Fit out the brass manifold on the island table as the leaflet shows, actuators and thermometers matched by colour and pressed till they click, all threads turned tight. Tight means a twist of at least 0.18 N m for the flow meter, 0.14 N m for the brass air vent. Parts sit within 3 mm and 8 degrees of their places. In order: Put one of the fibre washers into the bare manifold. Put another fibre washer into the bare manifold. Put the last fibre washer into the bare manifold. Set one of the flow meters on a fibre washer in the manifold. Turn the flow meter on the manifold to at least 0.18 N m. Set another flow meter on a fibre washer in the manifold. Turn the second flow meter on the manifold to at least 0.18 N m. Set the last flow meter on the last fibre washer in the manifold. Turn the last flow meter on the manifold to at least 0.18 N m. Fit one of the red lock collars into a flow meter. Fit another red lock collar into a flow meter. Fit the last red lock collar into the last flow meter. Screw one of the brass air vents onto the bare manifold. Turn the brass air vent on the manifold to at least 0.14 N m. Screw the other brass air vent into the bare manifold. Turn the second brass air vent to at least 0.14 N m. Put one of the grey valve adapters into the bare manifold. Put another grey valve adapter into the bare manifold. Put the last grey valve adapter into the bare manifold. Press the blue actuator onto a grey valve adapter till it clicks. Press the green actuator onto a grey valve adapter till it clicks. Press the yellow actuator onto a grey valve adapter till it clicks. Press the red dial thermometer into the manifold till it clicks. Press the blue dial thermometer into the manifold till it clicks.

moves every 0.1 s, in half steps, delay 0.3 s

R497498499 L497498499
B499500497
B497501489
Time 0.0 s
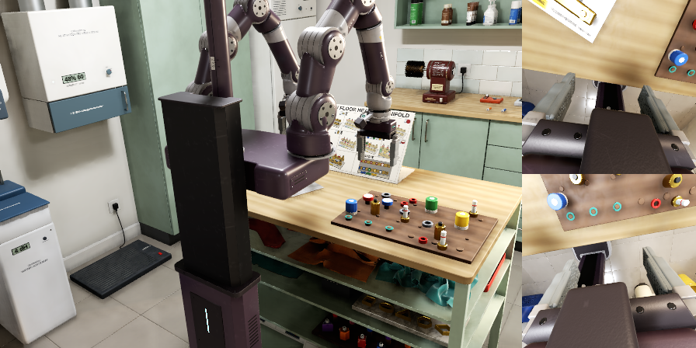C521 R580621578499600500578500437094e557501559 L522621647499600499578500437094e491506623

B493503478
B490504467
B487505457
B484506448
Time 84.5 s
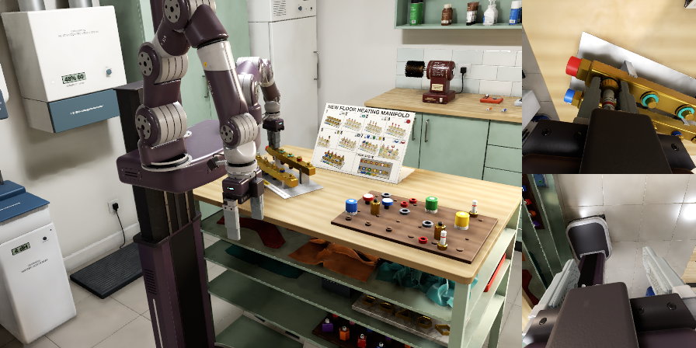C521 R483621484500600500450500413094e461501503 L506661746500600500557500418027e494565689

L501496497500514500500
L501496497500528500500
L501498497502522499500
hold
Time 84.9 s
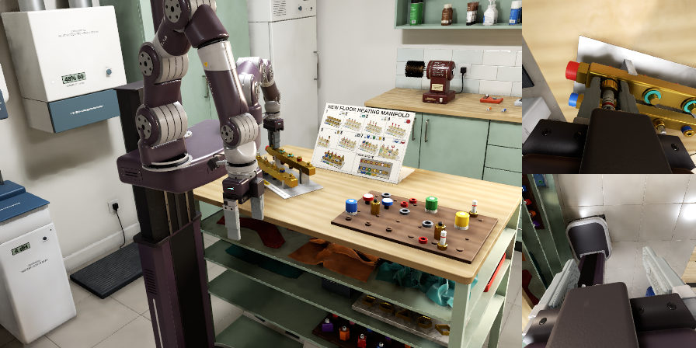C521 R483621484500600500450500413094e461501503 L506661746500600500553500415026e494565689

hold
L500498496500514500500
L500498496501526502500
L501498497501520502500
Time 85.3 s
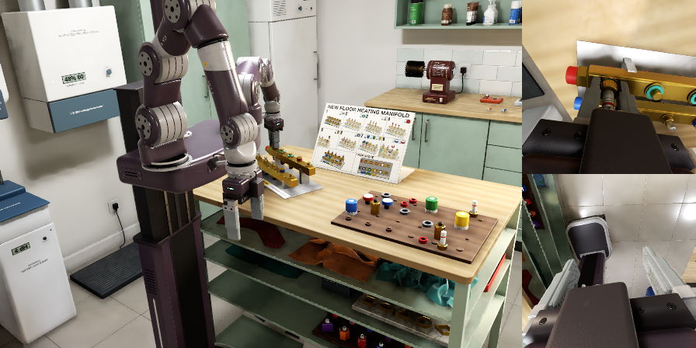C521 R483621484500600500450500413094e461501503 L506661746501600500542500409026e494564689

hold
L501498497500504500500
hold
hold
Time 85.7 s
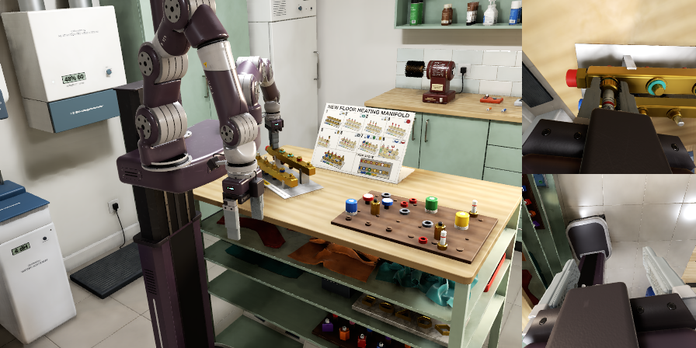C521 R483621484500600500450500413094e461501503 L506661745500600500531500405026e494564689

L501498497500502500513
hold
hold
L501496497
hold
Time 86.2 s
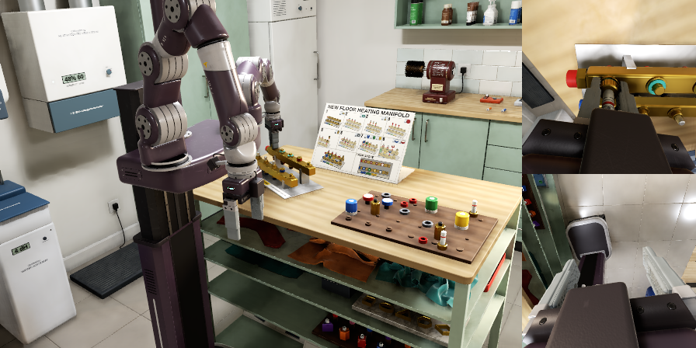C521 R483621484500600500450500413094e461501503 L506661745500600500531500405039e494565689

hold
hold
hold
L499480498
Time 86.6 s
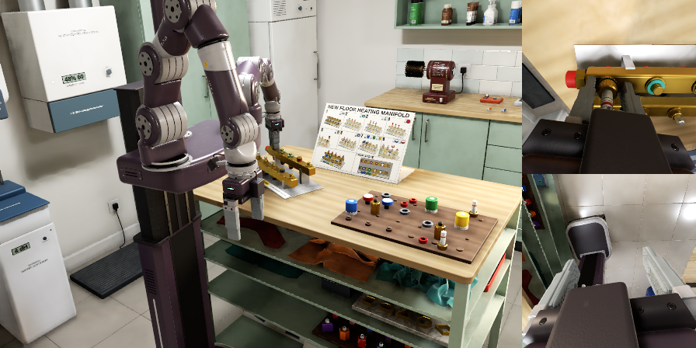C521 R483621484500600500450500413094e461501503 L506661745500600500530500405039e494564689

L499458498
L499434498
L500422496
L500430496
L499448498
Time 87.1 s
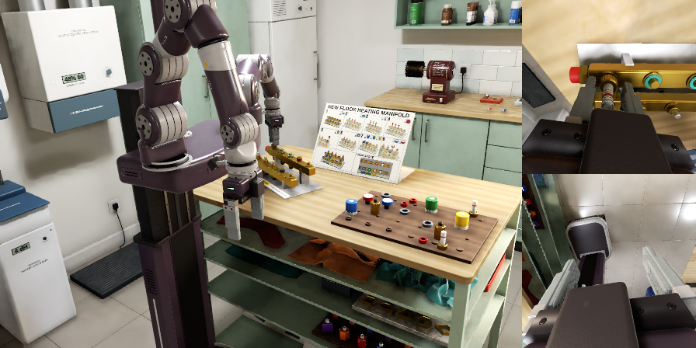C521 R483621484499600500450500413094e461501503 L506653746500600500530500405039e494557688

L499472498
hold
hold
hold
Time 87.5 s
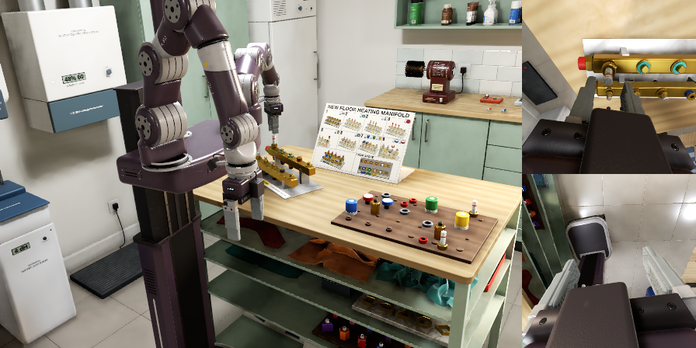C521 R483621484499600500450500413094e461501503 L506642745500600500530500405039e494549687

hold
B506499500
B515498500
B526496501
B537494501
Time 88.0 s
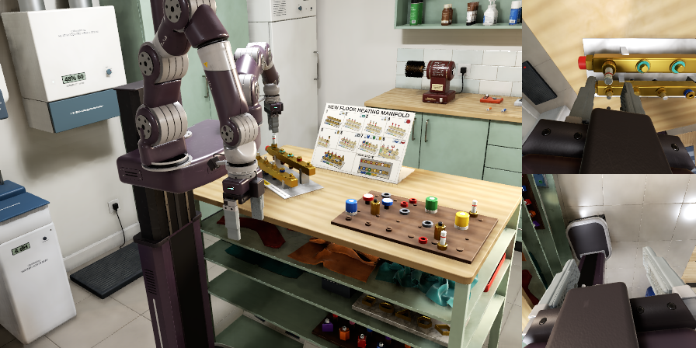C521 R483621484500600500450500413094e462501503 L506642745500600500530500405039e495549686

B546493501
B553492500
B559490501
B564490501
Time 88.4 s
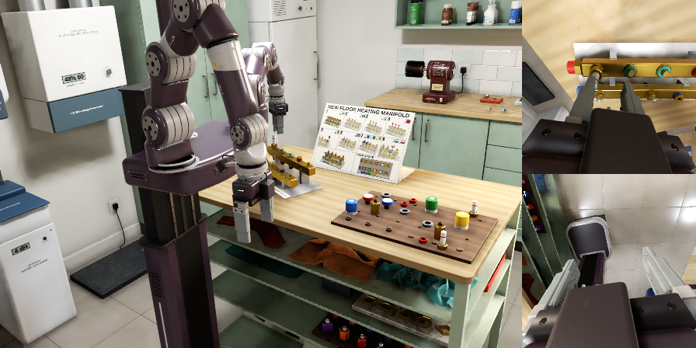C521 R493621476500600500450500413094e474501493 L515642738501600500530500405039e506549677

B566490501
B566490501
B564490501
B560490501
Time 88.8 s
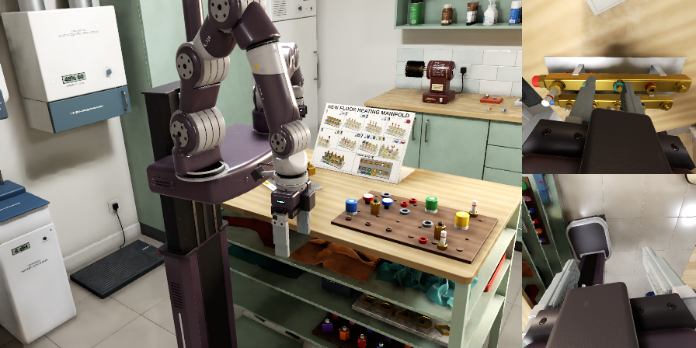C521 R514621460500600500451500413094e496501476 L536642721500600500530500405039e527549660

B554491501
B548493501
B539494501
B529495500
